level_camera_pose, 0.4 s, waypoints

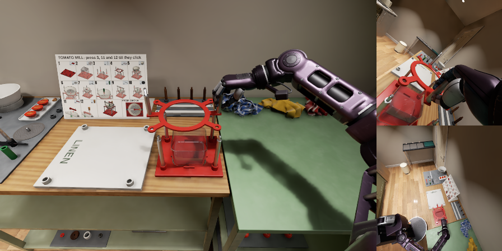R 94 288 430, -41 91 7, -90 -42 14, 7, tips 12 26 104, 20 47 105, 5 46 105, -9 36 47, -18 35 43. Base. Head -14 41. Camera 534, 0 66 75, 100 0 0
R523572357459591507410458514007t500500500i500500500m500500500r500500500l500500500 B500500500 E500500

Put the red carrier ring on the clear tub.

R527573357458590507411457515000t501519493i499496499m499490494r500499500l500500501
